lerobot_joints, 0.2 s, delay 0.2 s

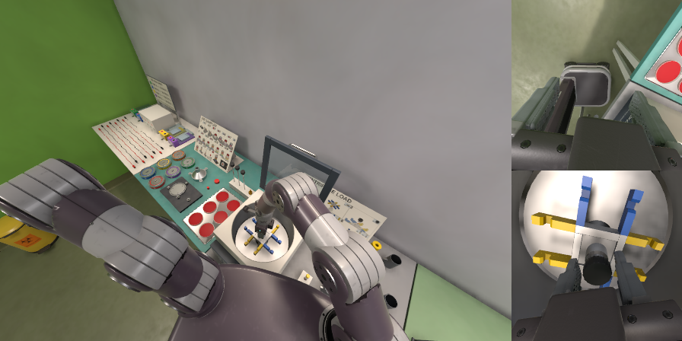R joints -42 46 28 85 0 21 135, 362 82 949, 0 0 -100, -100 6 0, 46. L joints 82 9 38 112 0 20 -2, 102 485 1067, 0 1 -100, 98 -18 0, 94. Torso joints 871. Base. Camera 18 24 1747, 66 18 -73, 26 -97 0
{"right_j1.pos": -41.6, "right_j2.pos": 46.0, "right_j3.pos": 28.3, "right_j4.pos": 85.0, "right_j5.pos": 0.5, "right_j6.pos": 20.6, "right_j7.pos": 134.8, "right_grip.pos": 49, "left_j1.pos": 82.0, "left_j2.pos": 9.4, "left_j3.pos": 38.4, "left_j4.pos": 111.5, "left_j5.pos": -0.2, "left_j6.pos": 20.1, "left_j7.pos": -2.1, "left_grip.pos": 100, "t1.pos": 871.1, "forward.pos": 0.0, "left.pos": 0.0, "turn_left.pos": 0.0}

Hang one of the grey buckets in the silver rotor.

{"right_j1.pos": -41.5, "right_j2.pos": 42.8, "right_j3.pos": 27.9, "right_j4.pos": 87.1, "right_j5.pos": 0.4, "right_j6.pos": 22.2, "right_j7.pos": 134.5, "right_grip.pos": 49, "left_j1.pos": 82.0, "left_j2.pos": 9.4, "left_j3.pos": 38.4, "left_j4.pos": 111.5, "left_j5.pos": -0.1, "left_j6.pos": 20.1, "left_j7.pos": -2.1, "left_grip.pos": 100, "t1.pos": 871.1, "forward.pos": -0.2, "left.pos": 0.0, "turn_left.pos": 0.0}
